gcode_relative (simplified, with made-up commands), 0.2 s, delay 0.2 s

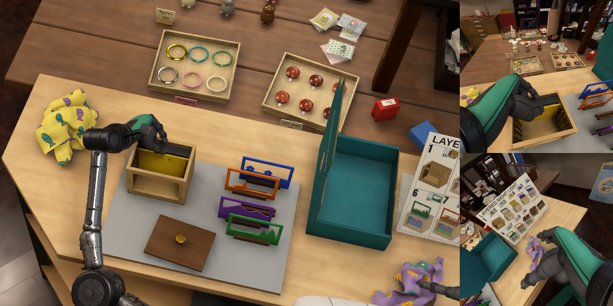R 418 -142 299, 42 63 -65, 62 -73 -31, 96, tips 15 -12 123, 21 106 124, 4 106 125, -13 107 122, -28 104 102. L 515 576 164, 21 -53 -83, -94 -34 -2, 6, tips 15 -32 125, 16 -62 126, 6 -43 73, -10 -40 65, -22 -40 59. Base. Camera -384 110 1694, 52 17 -84, 43 -90 9

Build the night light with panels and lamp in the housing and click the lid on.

T2 G91 G1 X0.9 Y-44.7 Z-5.6 A-2.6 B-0.9 C-1.1 S8.5
